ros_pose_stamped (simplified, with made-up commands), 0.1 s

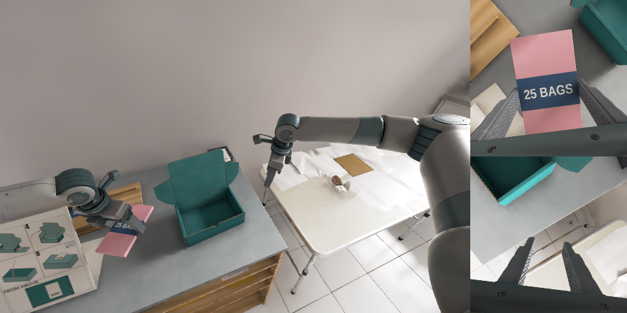R 619 -283 181, 16 5 -99, 84 -53 11, 49. L 561 252 135, 17 -6 -98, -38 -92 0, 96. Base. Camera 139 -21 719, 76 -19 -63, -25 -97 0
right_pose: {position: {x: 0.6190, y: -0.2829, z: 0.1808}, orientation: {x: 0.869, y: 0.487, z: 0.085, w: 0.016}}
right_gripper: {position: 0.0487}
left_pose: {position: {x: 0.5610, y: 0.2521, z: 0.1350}, orientation: {x: 0.977, y: -0.193, z: 0.088, w: 0.016}}
left_gripper: {position: 0.0958}
base: {forward: 0.0000, left: 0.0000, turn_left: 0.000}

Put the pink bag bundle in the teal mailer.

right_pose: {position: {x: 0.6190, y: -0.2829, z: 0.1808}, orientation: {x: 0.869, y: 0.487, z: 0.085, w: 0.017}}
left_pose: {position: {x: 0.5191, y: 0.2090, z: 0.1202}, orientation: {x: 0.957, y: -0.277, z: 0.082, w: 0.028}}
left_gripper: {position: 0.0939}
base: {forward: -0.0002, left: 0.0000, turn_left: 0.000}
